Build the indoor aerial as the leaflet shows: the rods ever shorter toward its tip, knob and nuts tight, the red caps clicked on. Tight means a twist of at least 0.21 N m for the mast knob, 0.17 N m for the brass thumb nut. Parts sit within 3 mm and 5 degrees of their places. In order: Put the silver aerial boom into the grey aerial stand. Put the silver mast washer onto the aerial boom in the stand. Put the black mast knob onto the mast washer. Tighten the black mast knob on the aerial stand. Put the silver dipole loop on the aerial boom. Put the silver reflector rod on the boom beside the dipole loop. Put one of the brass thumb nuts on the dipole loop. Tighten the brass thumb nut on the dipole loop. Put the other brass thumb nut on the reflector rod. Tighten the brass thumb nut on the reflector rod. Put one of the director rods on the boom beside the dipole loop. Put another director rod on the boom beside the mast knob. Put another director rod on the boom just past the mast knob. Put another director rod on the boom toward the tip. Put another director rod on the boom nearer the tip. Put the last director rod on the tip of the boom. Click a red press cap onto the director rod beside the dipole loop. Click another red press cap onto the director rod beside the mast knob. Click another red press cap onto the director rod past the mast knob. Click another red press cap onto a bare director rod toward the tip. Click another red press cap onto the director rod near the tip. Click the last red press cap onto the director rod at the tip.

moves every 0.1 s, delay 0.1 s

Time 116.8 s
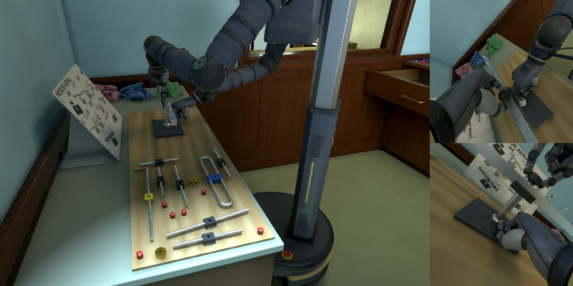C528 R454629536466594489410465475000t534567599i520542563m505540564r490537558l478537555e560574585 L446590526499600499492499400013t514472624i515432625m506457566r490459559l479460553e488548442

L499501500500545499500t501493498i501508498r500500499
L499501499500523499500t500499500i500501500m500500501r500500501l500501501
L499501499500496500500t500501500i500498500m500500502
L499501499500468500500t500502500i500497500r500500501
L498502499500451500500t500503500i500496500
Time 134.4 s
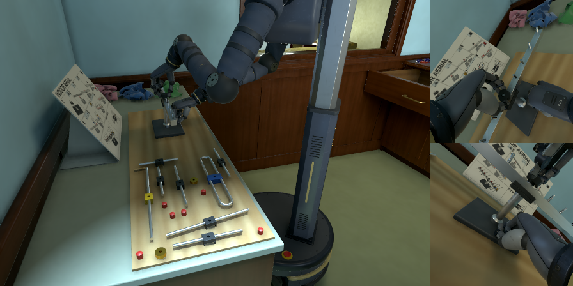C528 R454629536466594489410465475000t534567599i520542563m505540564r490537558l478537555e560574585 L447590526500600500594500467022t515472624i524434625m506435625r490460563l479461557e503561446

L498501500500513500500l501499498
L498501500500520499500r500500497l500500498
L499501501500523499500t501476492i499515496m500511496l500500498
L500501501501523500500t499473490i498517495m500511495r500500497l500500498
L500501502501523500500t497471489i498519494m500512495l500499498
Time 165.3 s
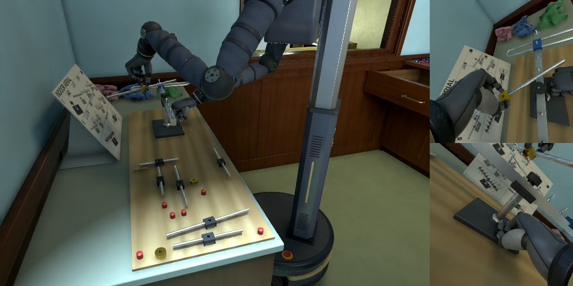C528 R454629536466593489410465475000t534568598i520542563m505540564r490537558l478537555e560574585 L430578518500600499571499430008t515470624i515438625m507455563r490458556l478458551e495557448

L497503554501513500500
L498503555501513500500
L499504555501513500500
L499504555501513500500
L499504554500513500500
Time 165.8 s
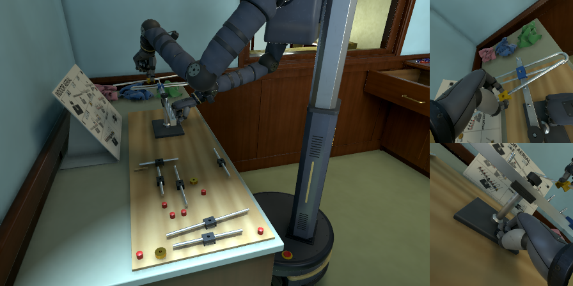C528 R454629536466593489410465475000t534568598i520542563m505540564r490537558l478537555e560574585 L430579552500600499548499413008t515470624i515438625m507455563r490458556l478458551e485556471

L498504554500513500500t502487497r500499500
L498506553501513500500
L498508548501512500500
L498513534501507500500
L498516519501503500500
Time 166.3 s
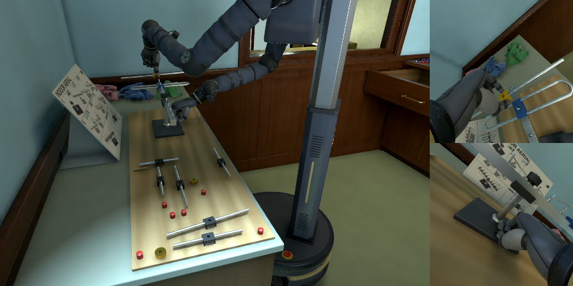C528 R454629536466593489410465475000t534568598i520542563m505540564r490537558l478537554e559574585 L430582577500600499529499404009t516470624i515438625m507455563r490457556l478458551e480551493

L498512507
R502515503
hold
hold
hold
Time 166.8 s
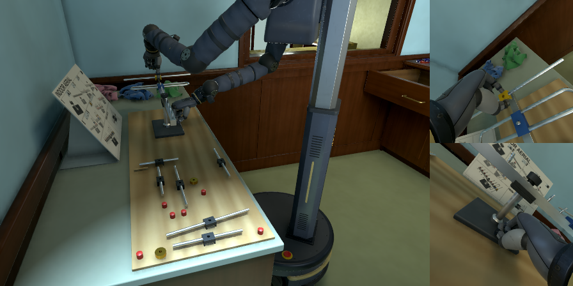C528 R454629536466593489410465475000t534568598i520542563m505540564r490537558l478537555e560574585 L430585581500600500527500404009t516470624i515438625m507455563r490457556l478458551e480551494

L499502499500501499500
L500502499
L499503499500501499500
hold
L498503500
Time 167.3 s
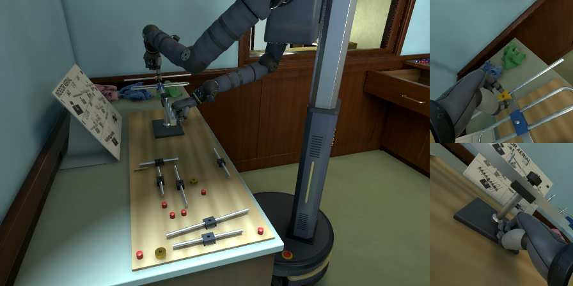C528 R454629536466593489410465475000t534568598i520542563m505540564r490537558l478537554e560574585 L431586580501600500526499403009t516470624i515438625m507455563r490457556l478458551e480551494

L498503500
Rt498492507 L499504500
L499504500
L498505500
L498504500
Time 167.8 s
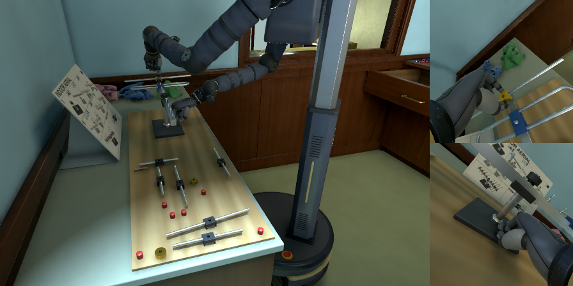C528 R454629536466593489410465475000t534568598i520542563m505540564r490537558l478537555e560574585 L431587580501600500526499403009t516470624i515438625m507455563r490457556l478458551e481552494

L498505500
L498506500
L498507500
L497507500
L497507500
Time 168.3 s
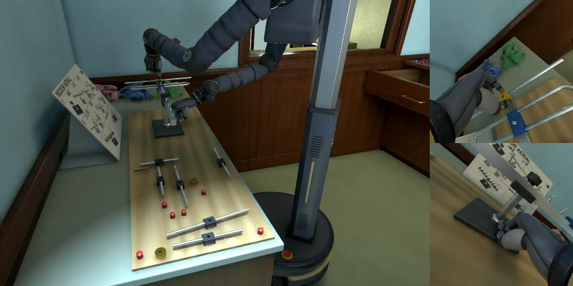C528 R454629536466593489410465475000t534568598i520542563m505540564r490537558l478537554e560574585 L431590580501600500526499403009t516470624i515438625m507455563r490457556l478458551e481552494

L498506500
L498505500
L498504500
hold
hold
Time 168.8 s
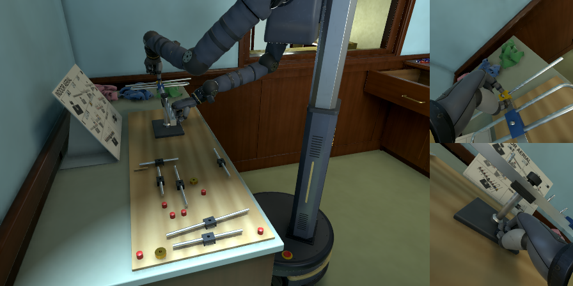C528 R454629536466593489410465475000t534568598i520542563m505540564r490537558l478537554e560574585 L431592580501600500526499403009t516470624i515438625m507455563r490457556l478458551e482553494

Lt500490497i501510497
Lt500497499i500503499
Lt500501500i500499500
Lt500502500i500498500
Lt500503500i500497500
Lt500504500i500496500
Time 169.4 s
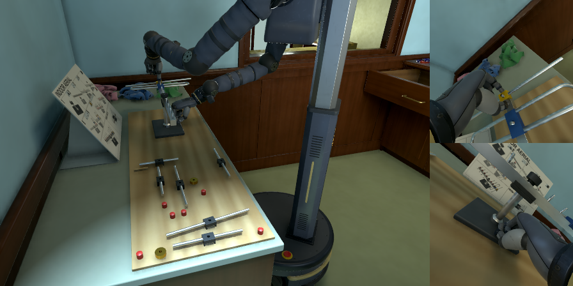C528 R454629536466593489410465475000t534568598i520542563m505540564r490537558l478537555e560574585 L431592580501600500526499403012t516472624i515436625m507455563r490457556l478458551e482553494

Lt500506500i500494500m500501505r500502503l500502504
Rt498491508 Lt500504500m500501506r500501503l500501503
Lm500500506r500502506l501502505
Lt499500500m499500506r500501504
Lm499500505r500500502
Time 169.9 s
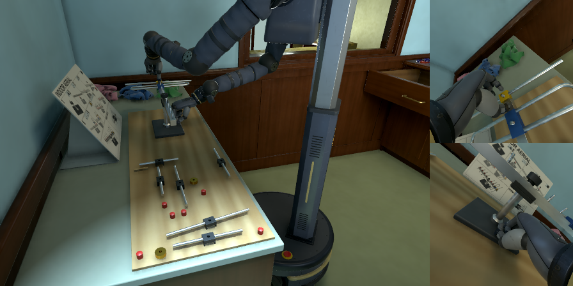C528 R454629536466593489410465475000t534568599i520542563m505540564r490537558l478537554e560574585 L431592580501600500526499403020t516477624i515430625m507456569r490459561l478460555e482553494

Lm500500502r500500502l500500502
Lm500500502r500500502
Ll500500502
L498500499t500502500i500498500r500500502
L498491497m500500501l501500502
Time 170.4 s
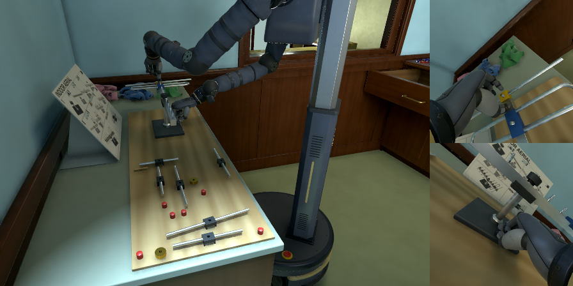C528 R454629536466593489410465475000t534568599i520542563m505540564r490537558l478537555e560574585 L431591580501600500526499403020t515477624i515429625m506456574r490459564l478461558e482553494

L500481493
L506480479r500501501
L513485463
L518492453
L520497450
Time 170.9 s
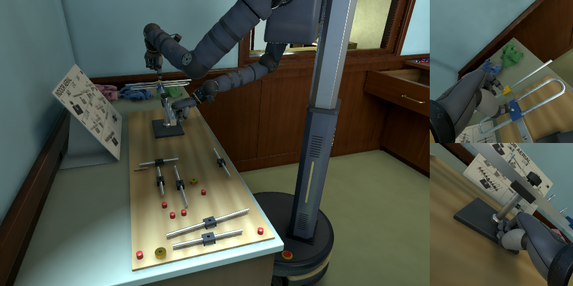C528 R454629536466593489410465475000t534568599i520542563m505540564r490537558l478537555e560574585 L436582568500600500526500403022t515479624i515427626m506456574r490460566l479461560e483556479

L521500451
Rt499491507 L521501451
L522502451e522504453
L522502450e525501453
L522502450
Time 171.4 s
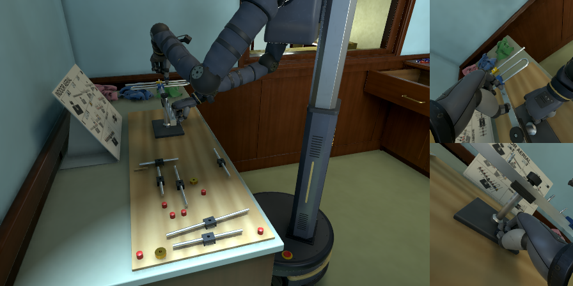C528 R454629536466593489410465475000t534568598i520542563m505540564r490537558l478537555e560573585 L450581538500600500526500404022t515479624i515427626m506456574r490460566l479461560e495559452

L521502451500500499500
L521502451
L521503451
L520504451
Rt499491508 L518506451e536474457
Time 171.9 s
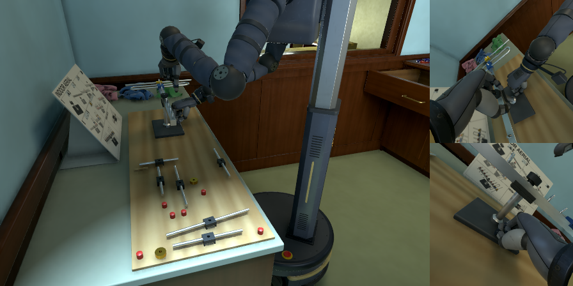C528 R454629536466593489410465475000t534568598i520542563m505540564r490537558l478537554e559573585 L462582514500600501526500404022t515479624i515427626m506456574r490460566l479461560e512549424

L517509450e540474463
L515511450e542475469
L513514450e544480477
L512517450
L511519451
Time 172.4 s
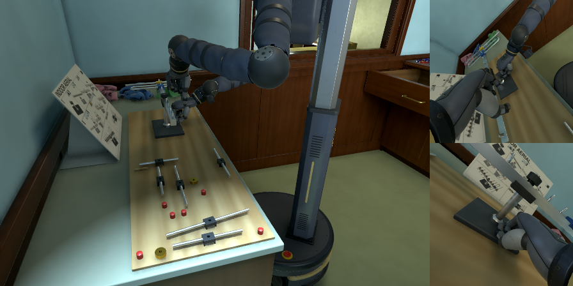C528 R454629536466593489410465475000t534568599i520542563m505540564r490537558l478537554e559574585 L471587486500600501526501404022t515479624i515427626m506456574r490460566l479461560e536537409

L509520451
L507523451
L506524451
L505525452
L504526453
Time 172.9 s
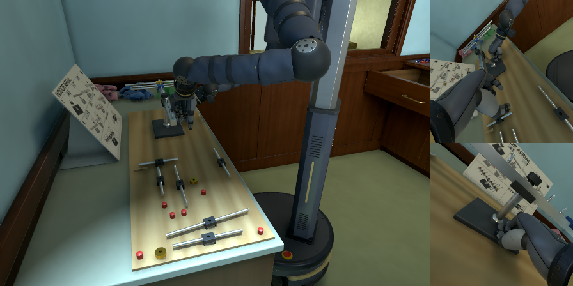C528 R454629536466593489410465475000t534568599i520542563m505540564r490537558l478537555e560574585 L477598459500600501526500404022t515479624i515427626m506456574r490460566l479461560e553535409

L504527453
L503526453500499500500
L504526454
L503525457
L502523469
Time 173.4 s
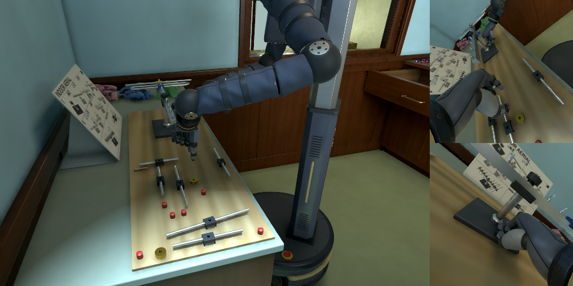C528 R454629536466593489410465475000t534568599i520542563m505540564r490537558l478537554e560574585 L480613431500600501527501404022t515479624i515427626m506456574r490460566l479461560e555537411

L501520481
L499512491
hold
hold
hold
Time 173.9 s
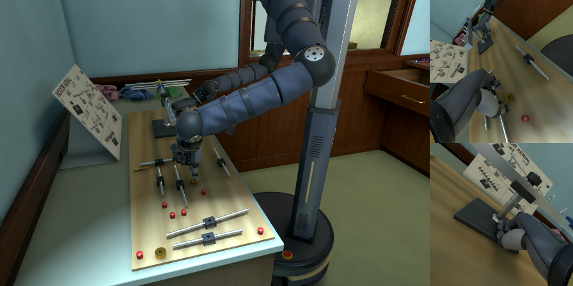C528 R454629536466593489410465475000t534568599i520542563m505540564r490537558l478537555e560574585 L481619426500600501527501404022t515479624i515427626m506456574r490460566l479461560e554539412

hold
hold
L500509500499500500500
L501517501
L500518501
L498515500t500496500i499504500
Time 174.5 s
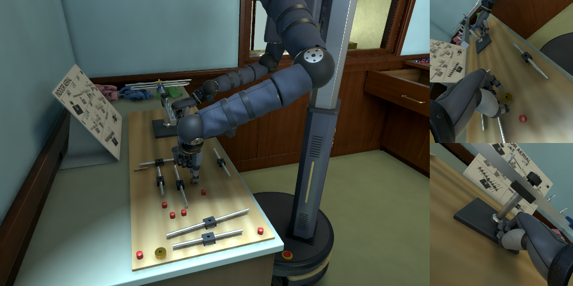C528 R454629536466593489410465475000t534568599i520542563m505540564r490537558l478537554e560574585 L482624426500600500527500404022t515479624i515427626m506456574r490460566l479461560e553542413

L498509500t500495500i499505500
Li500505500
Rt498490508 Lt500496500i500506500
Lt500496500i500506500
Lt500496500i500506500
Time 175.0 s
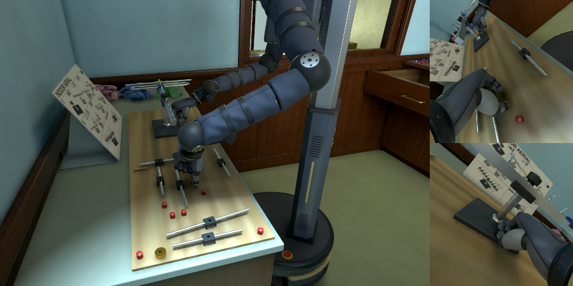C528 R454629536466593489410465475000t534568599i520542563m505540564r490537558l478537554e560574585 L482626426500600500527500404013t515473624i515433626m506456574r490460566l479461560e553543414

Lt500496500i501507500
Lt500497499i501506498
Lt501491497i502511496m500500497r500499498l500500498
L498500500t501485495i502516494r500500497
L498490502t501484495i502514495m500500497r500500497l501500497
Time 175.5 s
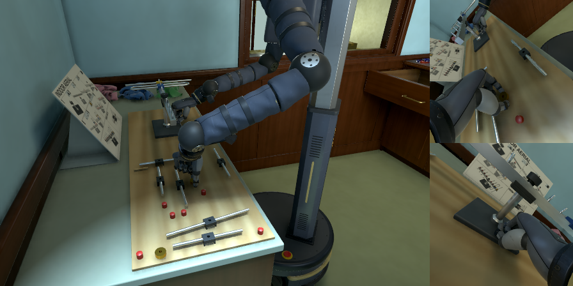C528 R454629536466593489410465475000t534567599i520542563m505540564r490537558l478537555e560574585 L482626426500600500527500404010t515472624i516438625m506456573r490459565l479461559e553543414

L497478507500499500500t501484496m500500497r500500497
L495473522500494500500i502514496m500500497r500500497l501499497e513487494
L493473536500488500500m500500497r500500497
L492474543500486500500m500500497r500500497l500500498
L492474546500485500500t501486496i503516495m500500497r500499497l500500498
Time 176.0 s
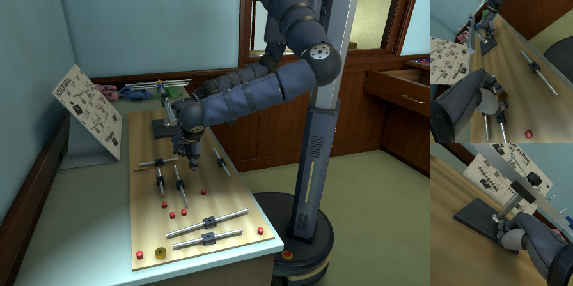C528 R454629536466593489410465475000t534567599i520542563m505540564r490537558l478537554e560574585 L480613437500600499539499408009t515470624i515437626m506456568r490460560l479460555e560537412

L492474547500485499500
L492474546501485499500m500500497r500499498l500499498
L491474546501485500500
Rt499491507 L491475546500485500500e498517510
L491475546500486500500m500499498r500499499l500499499e493525515
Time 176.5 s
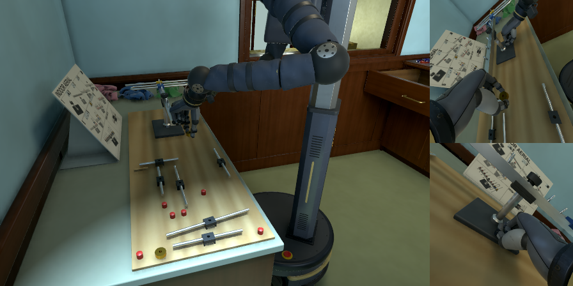C528 R454629536466593489410465475000t534567599i520542563m505540564r490537558l478537554e560574585 L476598463500600499563499422009t515470624i516437626m506456564r490459557l479459552e561540414

L490475547501486500500e487529519
L489478547501485499500e479533523
L487480547500485499500r499499499e471537528
L485483548500485500500e464539535
Rt499491508 L483485549500485500500e460538543
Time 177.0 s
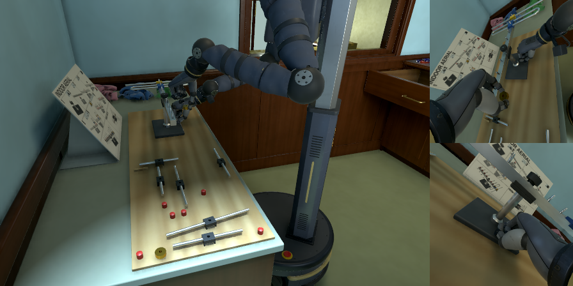C528 R454629536466593489410465475000t534567598i520542563m505540564r490537558l478537554e560574585 L471585489500600500582500442009t515470624i516437626m506455562r490458556l478458551e547560429

L481488549500485500500
L479491549500486500500
L478494549500486500500
L476496549500485500500
L475499549500485500500
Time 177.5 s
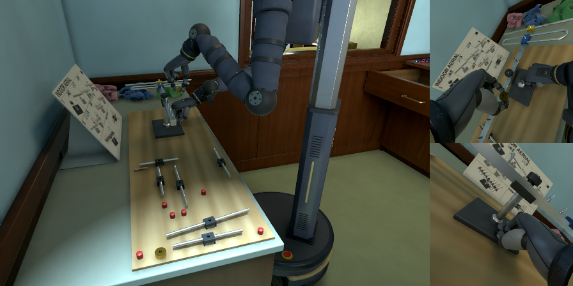C528 R454629536466593489410465475000t534568599i520542563m505540564r490537558l478537554e560574585 L459580519500600500596500471009t515470624i516437626m506455562r490457556l478458551e526574460

L475501549500486500500e469502551
L475502548500486500500e461494538
L474503547500486500500e455487531
L473504546500486500500e456482530
L473505546501486500500e464481537
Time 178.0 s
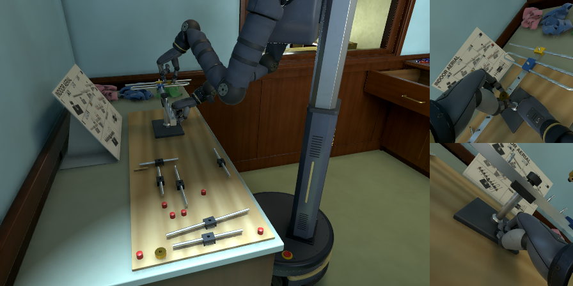C528 R454629536466593489410465475000t534568599i520542563m505540564r490537558l478537555e560574585 L448580543500600499600500495009t515470624i516437626m506455562r490457556l478458551e504570482

L474505545501485500500e478484545
L476506542500486500500
L482509532500491500500
L488512520501496500500
L493509508
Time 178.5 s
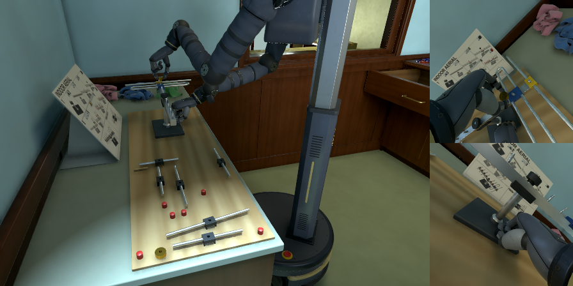C528 R454629536466593489410464475000t534568598i520542563m505540564r490537558l478537554e560574585 L436584565500600499598500518009t515470624i516437626m506455562r490457556l478458551e496562502

L497504501
hold
hold
L498502500500500500500
Lt502486496
L499503500
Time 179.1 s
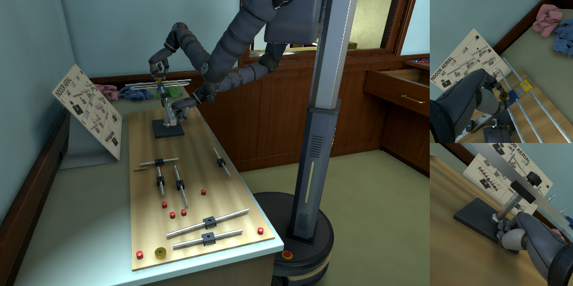C528 R454629536466593489410465475000t534568599i520542563m505540564r490537558l478537554e560574585 L435585566500600500598500518009t516470624i516437626m506455562r490457556l478458551e497562503

L499504500
L498504500
L498504500
L498504500
L498504500
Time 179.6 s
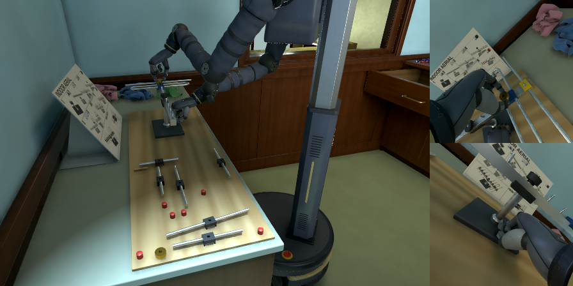C528 R454629536466593489410465475000t534568599i520542563m505540564r490537558l478537554e560574585 L435586566500600500598500518009t516470624i516437626m506455562r490457556l478458551e497563503

L498504500
L498505500
L498506500
Rt498491507
hold
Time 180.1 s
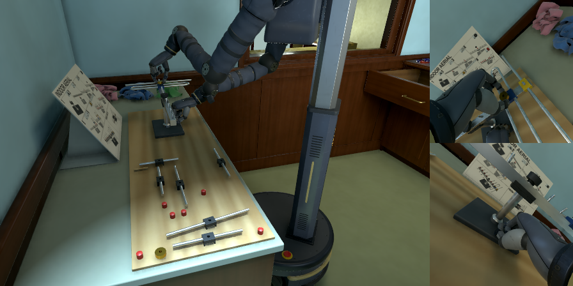C528 R454629536466593489410465475000t534568598i520542563m505540564r490537558l478537555e560574585 L435588566500600500598500518009t516470624i516437626m506455562r490457556l478458551e498563502

hold
L498502501500523500500e491501475
L498502500500546500500
L498502499500554499500t501487496i501514495e481496450
L498502500500555499500
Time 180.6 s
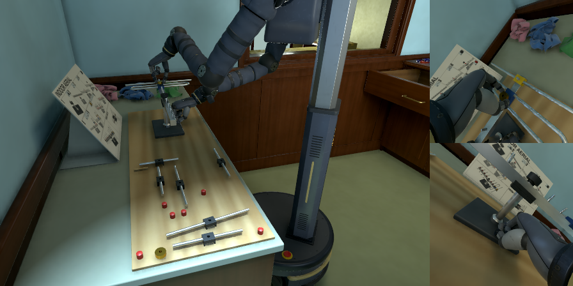C528 R454629536466593489410465475000t534568598i520542563m505540564r490537558l478537554e560574585 L435588566500600499593500464009t517470624i515437626m507455562r490457556l478458551e492562487

L498502500501555499500
Rt499491508 L498502500501554499500t499487496i502515495
L498502499501553499500
L498502499501552499500
L498502500500552499500
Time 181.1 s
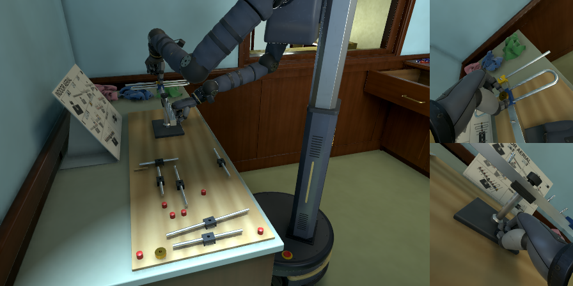C528 R454629536466593489410465475000t534568598i520542563m505540564r490537558l478537554e560574585 L436588566499600499518500402009t517470624i515437625m507455562r490457556l478458551e479552476

L497502500500551499500t500489497i502513496
L498501500501535498500t500495499i501506499
L498501500501512499500t500501500i500499500
L498502499500485500500t500502500i500498500
L498502499499461499500t499502500i500497500e515518478
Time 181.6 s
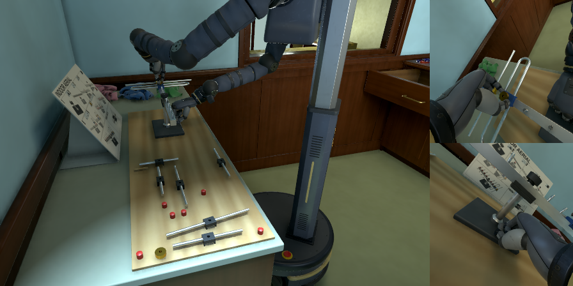C528 R454629536466593489410465475000t534568598i520542563m505540564r490537558l478537554e560574585 L436588566500600499487499401013t517472624i515435626m507455562r490457556l478458551e474546481

L499502499500451499500t500503500i500496500e523525482
L498501500500449500500t499503500i500495500m500501504r500500503l501502502
L498501501500447501500t499503500i500496499m500502507r500501504l501502503
L498501501500446501500m500501508r500502507l500502505e525523515
L498501501500446500500t499502500i500499500m500500506l500501504
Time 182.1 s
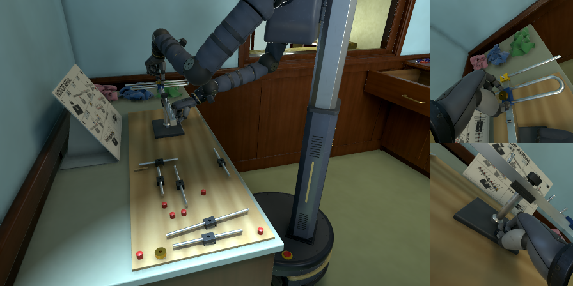C528 R454629536466593489410465475000t534568598i520542563m505540564r490537558l478537554e559573585 L436588565500600500569500427018t516476624i515429625m507457569r490459560l479461554e487559478

L498502501499445500500t499500500m500500505r500501505l500500505e516512534
L497502501499445500500t499496500i500508500r500500504e508503538
L497501501499445501500i500510500
L498500501499460501500t500496500i500505500
L499501501498483500500t500497500i500499500
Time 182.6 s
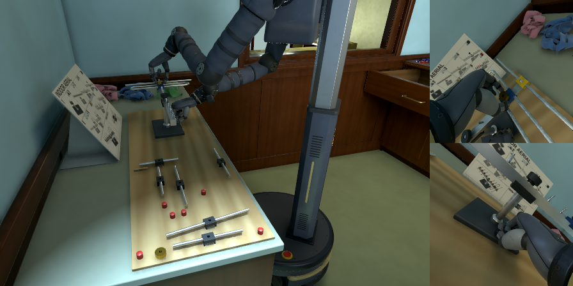C528 R454629536466593489410464475000t534568598i520542563m505540564r490537558l478537555e560574585 L435588566499600501599500516012t515472624i515434626m507457574r490459566l478461559e494562498

Lt500497500i500500499
Lt500499500
L498501499500514500500t500496499i501508499r500500499
L498501500500536499500t501490497i502513497m500500497r500500497l501500498e489501464
L498502500500550499500t501485495i503517495
